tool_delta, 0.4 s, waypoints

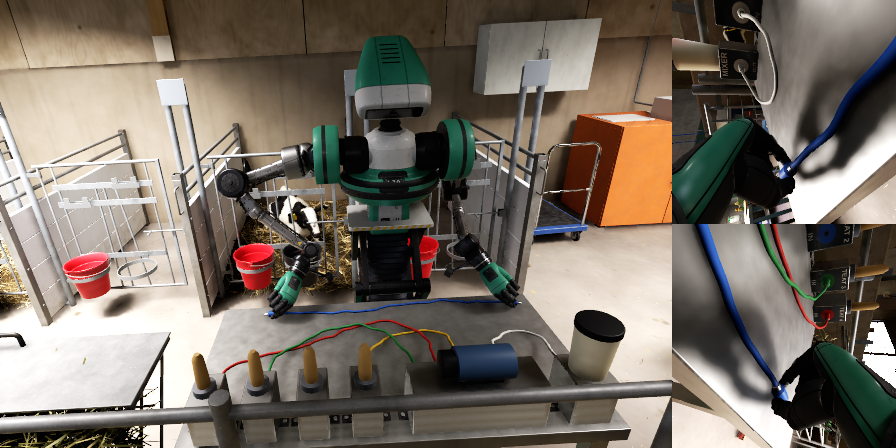R -231 758 1029, -67 74 -1, 2 0 -100, 3, tips 14 34 124, 16 60 125, 7 44 69, -10 40 61, -21 40 55. L 514 758 1036, 68 74 0, 0 0 100, 4, tips 11 -31 124, 16 -57 125, 7 -44 68, -10 -41 60, -21 -40 55. Base. Camera 771, -2 41 91, 100 5 0

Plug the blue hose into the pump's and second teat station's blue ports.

R490515483501500500497t505528488i506471486m500500495r500501495l500501497 L491487489499500500496t507471489i505528486m500500495r500499497l500499497 B500500500
